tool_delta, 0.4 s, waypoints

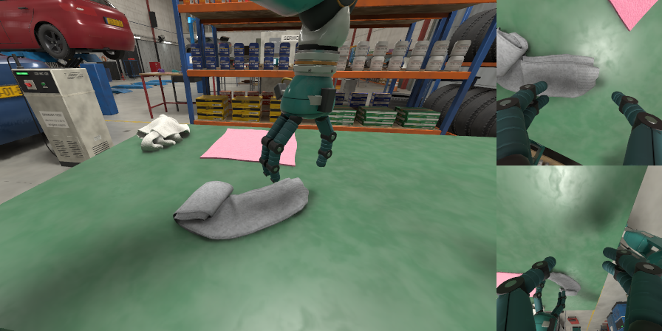R 341 71 160, -30 96 2, -8 0 -100, 70, tips 0 -44 145, 12 43 147, -12 43 147. L 90 164 304, -3 100 -2, 90 4 43, 96, tips 0 58 146, 12 -55 147, -12 -54 147. Base. Head 6 29. Camera 1060, 0 48 88, 100 0 0

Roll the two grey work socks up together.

R500500500500500500499t500500500i500500500m500500500 L501500512500500500479t500489500i500510500m500510500 B500500500
